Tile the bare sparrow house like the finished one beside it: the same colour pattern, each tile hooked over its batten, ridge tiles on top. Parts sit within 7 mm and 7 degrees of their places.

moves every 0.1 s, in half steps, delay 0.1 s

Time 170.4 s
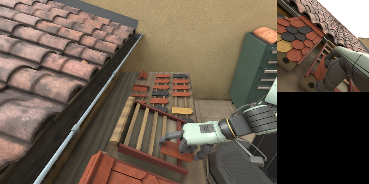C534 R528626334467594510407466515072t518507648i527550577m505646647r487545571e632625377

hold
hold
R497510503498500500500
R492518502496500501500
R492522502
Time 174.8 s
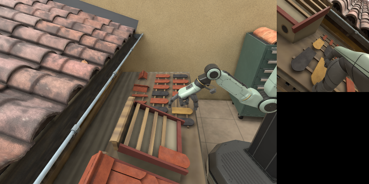C534 R557652429501600499401501515082t520499649i527550577m506649646r487545571e659637412

hold
R498512500
R498524500502500500500
R498528500
R500526500
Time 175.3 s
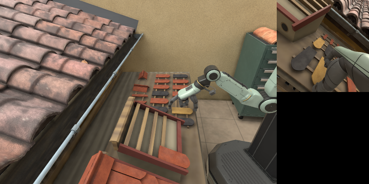C534 R556655429501600500401501515082t520499649i527550577m506649646r487545571e661638411

hold
R500504500
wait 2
Rt499507500m500495502
hold
Rt499507500
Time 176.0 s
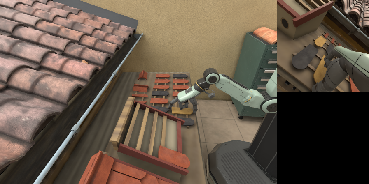C534 R556658429501600500401501515080t520500649i527550577m506648646r487545571e662638411

Rt500508500m500496501
Rt500510500m499495502
Rt500510500
hold
Rt499508500
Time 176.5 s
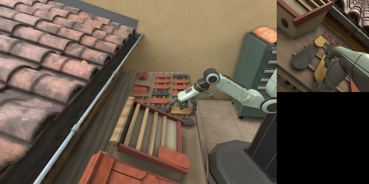C534 R556658429501600500401501515072t520507648i527550577m504646647r487545571e662638411

Rt498506500
Rt498505500
hold
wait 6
R500494500
R500486500
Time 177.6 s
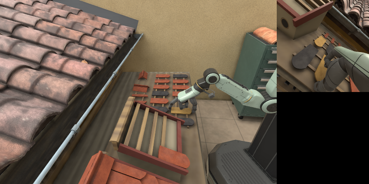C534 R556658429501600500401501515072t518507648i527550577m504646647r487545571e662638411

R500476500
R500466500
R500456500
R500456500
R500472500
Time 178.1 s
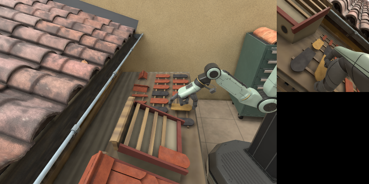C534 R556649429501600500401501515072t518507648i527550577m504646647r487545571e658637412

hold
R500498500
hold
R499494496500500502500
R498474484502500508500
R496454466504500516500
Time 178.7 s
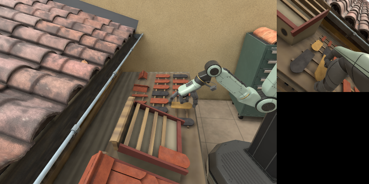C534 R556647428501600501401501515072t518507648i527550577m504646647r487545571e656637413

R492446440505500521500
R490448420504500526500
R487454409503500524500
R484458405505498519500
R480462406504498516500
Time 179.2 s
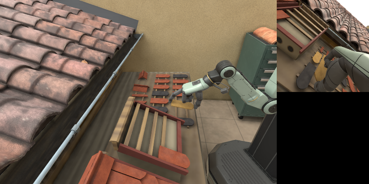C534 R553633411482598505403481515072t518507648i527550577m504646647r487545571e660637409

R478466405501500514500
R477470403500500510500
R477472403500498508500
R476474403500498508500
R473478402
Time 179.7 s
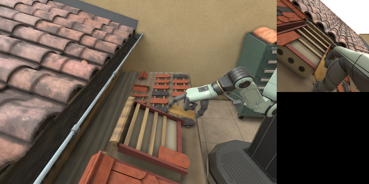C534 R545623383469595508406469514072t518507648i527550577m504646647r487545571e650636401

R471484402501500504500
R467490403501500504500
R465500403
R463510410499498502500
R466524434
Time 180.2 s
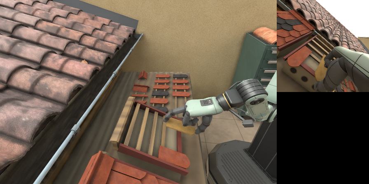C534 R536621356467594509407466514072t518507648i527550577m504646647r487545571e638631388

R473532461
R484522483499500502500
hold
R500500502
hold
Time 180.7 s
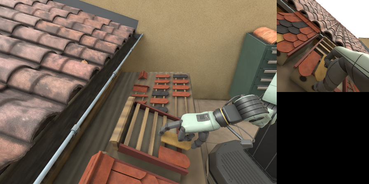C534 R531626348466594509407465514072t518507648i527550577m504646647r487545571e637630386

hold
R497510503
R494518501498500500500
R492520502
R494518499
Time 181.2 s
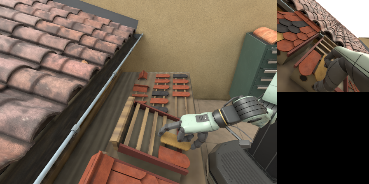C534 R530629348466594508407465514072t518507648i527550577m504646647r487545571e638630387

R496516499
R498512499
R500508500
hold
hold
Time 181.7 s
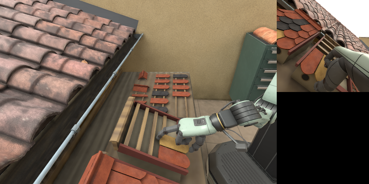C534 R529632348466594508407465514072t518507648i527550577m504646647r487545571e639631388

hold
Rt503494500m500503499
Rt503493500m500504498
Rt503493500m500505498
Rt501495500m500502499
Rt499498500m501499500
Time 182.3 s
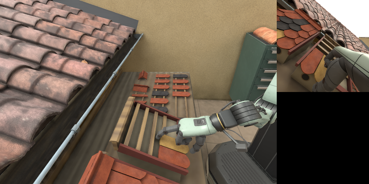C534 R529632348465594508408465514082t521500648i527550577m504651645r487545571e639631388

hold
Rt499500500
Rt499500500
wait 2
R494480520500500498500
R488458544499500496500
R482444564499502494500
R479440577498502490500
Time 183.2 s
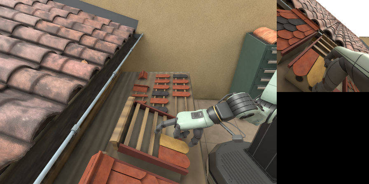C534 R527625356468594507407467515082t520498648i527550577m505648645r487545571e635630389

R478442583497500488500
R477446585497500488500
R476452590499500486500
R475460596499500486500
R475474598499500486500
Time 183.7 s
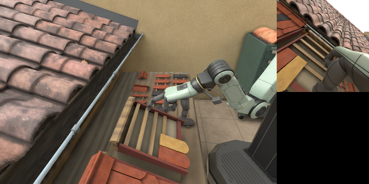C534 R521611381479598504403479515082t519499648i527550577m505648645r487545571e620624395

R475490598499502486500
R477512596497502486500
R480534591497500488500
R484556580499500488500
R488576562499502488500
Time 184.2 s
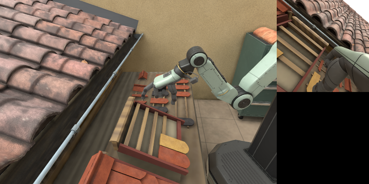C534 R517615404491600502402491516082t519499648i527550577m505648645r487545571e613621405

R490590543498502490500
R494598528498500492500
R498600517501500494500
R498600509501500496500
R499584504500500498500
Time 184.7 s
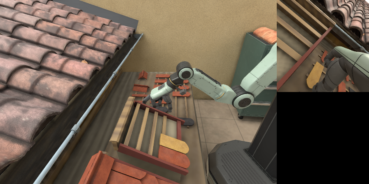C534 R515640413501600501401500516082t519499648i527550577m505648645r487545571e620625411

R500566502
R500534500500500500500
R501512498
R500500498
hold
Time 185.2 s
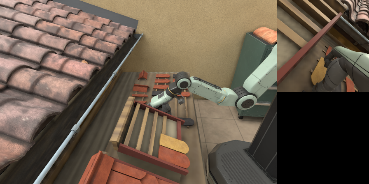C534 R515652414502600500401502516082t519499648i527550577m505648645r487545571e624627411

R500500500
R502512500
R501524498500502500500
R501528498
R500524500
R500514500
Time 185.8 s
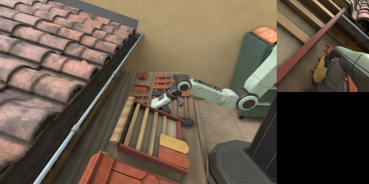C534 R516656413502600500401502517082t519499648i527550577m505648645r487545571e626628411

hold
R502500500
hold
R500500500t500507500m500495502
hold
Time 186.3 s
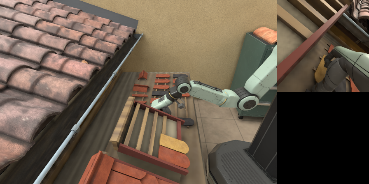C534 R516658413502600500401502517082t519499648i527550577m505648645r487545571e627628411

Rt500507500
Rt500506500m500495501
Rt500508500
Rt499509500
Rt498508500m500496502
hold
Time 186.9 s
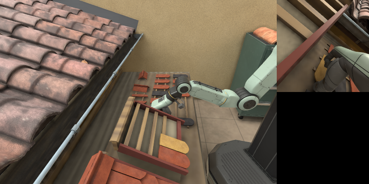C534 R516658413502600500401502517072t520506648i527550577m505645646r487545571e626628411

Rt498506500
Rt498504500
hold
hold
R500494500
R500486500
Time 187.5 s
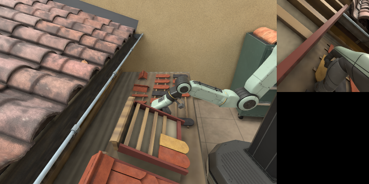C534 R516658414502600500401502517073t517506648i527550577m505646646r487545571e626628411

R500476500
R500466500
R500456500
R500454500
R500470500
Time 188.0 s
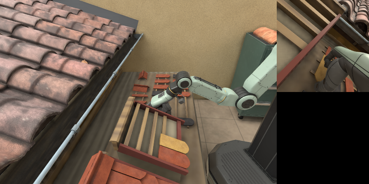C534 R516650414502600500401501517073t517506648i527550577m505646646r487545571e624627411

hold
hold
R500470500501500506500
R503438497503500512500
R509416494504502516500
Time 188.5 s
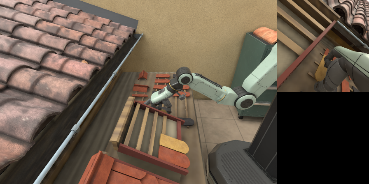C534 R515643414499600501401498517073t517506648i527550577m505646647r487545571e623627411

R513406487505502519500
R521404475507500521500
R527416459506500519500
R535436439504502518500
R543458420504502516500
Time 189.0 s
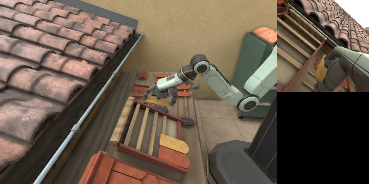C534 R520619407480598506404479517073t517506648i527550577m505646647r487545571e624627407

R543482410505500513500
R538504405505500511500
R533520404502500510500
R529528405502500508500
R526534408501500504500
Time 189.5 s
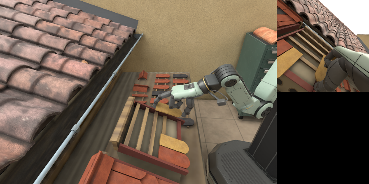C534 R530618381469595510407468517073t517506648i527550577m505645647r487545571e635631398

R521536413501500504500
R513532431
R508524453
R503512477498498500500
hold
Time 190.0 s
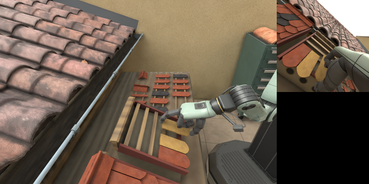C534 R533626363467594511408465517073t517506648i527550577m505645647r487545571e641632392

hold
hold
R498510500
R494520501498500500500
R494522501
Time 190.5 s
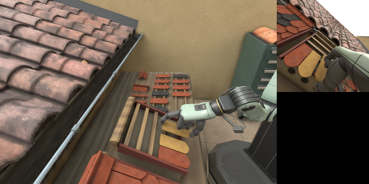C534 R533628363466594510408465517073t517506648i527550577m505645647r487545571e642633393

R494520501
R496516499
R498514499
hold
R500502500
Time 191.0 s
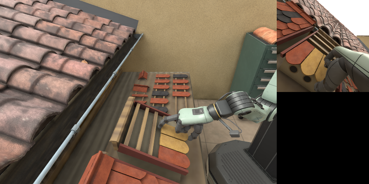C534 R532632362466594509408465517073t517506648i527550577m505645647r487545571e643633394

hold
hold
Rt503494500m500503499
Rt503493500m500504498
Rm500504498
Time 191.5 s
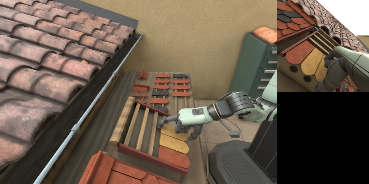C534 R532632362466594509408465517078t519502648i527550577m505647646r487545571e643633394

Rt501495500m500502499
Rt500498500
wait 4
R507474513500500498500
R513450530499500496500
R512446559499500494500m500499500
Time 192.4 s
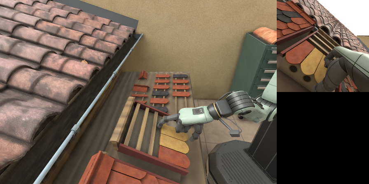C534 R532630363467594509408465517083t520498648i527550577m505649645r487545571e643633394

R506458589498498492500
R498470605497498488500
R493484610497500488500
R491494611497500488500
R489502611499500486500
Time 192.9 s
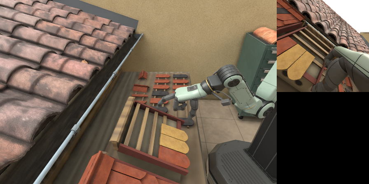C534 R534620390475597506405474517082t520498648i527550576m505648645r487545571e637632402

R486510610499500486500
R486518610497500486500
R486524608497500486500
R484530606499500488500
R483538603499500488500
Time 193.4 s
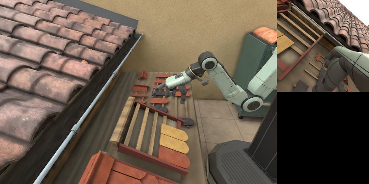C534 R531624417487599503402487516082t520498648i527550577m505648645r487545571e631630412

R482544601497500488500
R482550599498500490500
R482554592498500492500
R481564588500500492500
R482570580501500494500
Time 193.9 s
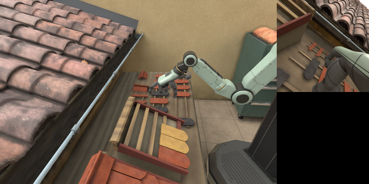C534 R527638447499600500401499516082t520498648i527550576m505648645r487545571e627627425

R485566559499500496500
R492556535
R497534515502502500500
hold
R500500498
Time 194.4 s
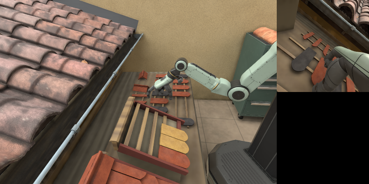C534 R525652459502600499401502516082t520498648i527550576m505648645r487545571e627627428

hold
R500502500
R498512500
R498524499500498502500
R500528498
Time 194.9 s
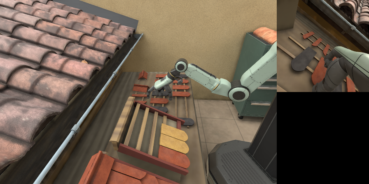C534 R524654459502600500401502516082t520498648i527550576m505648645r487545571e628627427

R500526500
R500514500
R500504500
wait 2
Rt499508501m500495502
hold
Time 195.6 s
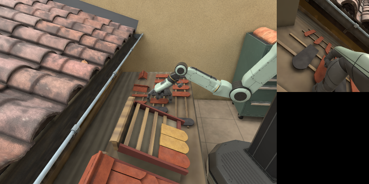C534 R524658459501600500401501515082t520498648i527550576m505648645r487545571e629628427

Rt500508500
Rt500506500m500495502
Rt500506500
Rt499508500m501495502
Rt499510500
Rt499510500m502495502
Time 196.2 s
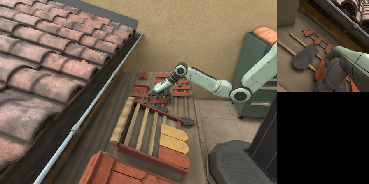C534 R524658459501600500401501515073t519505649i527550576m505645647r487545571e629628427

Rm501495502
Rm501495502
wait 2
R500494500
R500486500
R500476500
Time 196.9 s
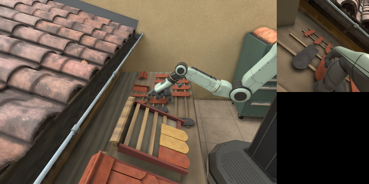C534 R524658458501600500401501515072t519507649i527550576m506646646r487545571e629628427

R500466500
R500456500
R500454500
R500470500
hold
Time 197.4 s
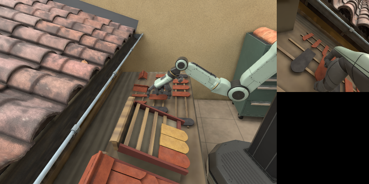C534 R524648458501600500401501515072t519507649i527550576m506646646r487545571e626626428

hold
hold
R505476487502500508500
R513452466504500516500
R521444442503500522500
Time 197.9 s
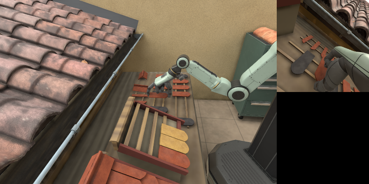C534 R525642455495600501401495515072t519507649i527550576m506646646r487545571e628628426

R527446422502500526500
R529452411504500526500
R526458408503500522500
R525462406502500516500
R524466406501500512500
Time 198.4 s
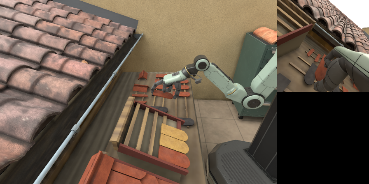C534 R531629432474596505405474515072t519507649i527550576m506646646r487545571e642634415

R523470404500498510500
R521472403500498508500
R521474403499500506500
R518478401499500504500
R518486399501500504500
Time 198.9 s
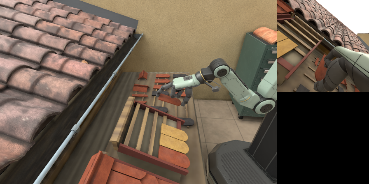C534 R536621405467594506407466515072t519507649i527550576m506646646r487545571e648636407

R516490400
R512500399499498502500
R505514405
R498528429
R490534457
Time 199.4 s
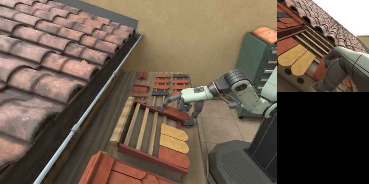C534 R538622381465593506408464515072t519507649i527550576m506646646r487545571e648635402

R492524481
hold
R502500500500500502500
R502498500
hold
